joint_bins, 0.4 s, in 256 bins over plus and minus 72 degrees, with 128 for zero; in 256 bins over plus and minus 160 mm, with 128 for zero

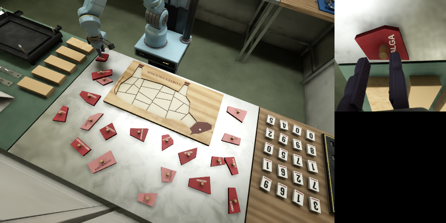R joints 9 24 -22 124 5 40 29, 420 -180 45, 0 -1 -100, 98 17 0, 26. Torso joints 415. Base. Camera 960 373 697, -48 -10 -87, -38 92 10

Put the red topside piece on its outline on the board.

130 131 130 130 132 122 127 2 128 128 128 128
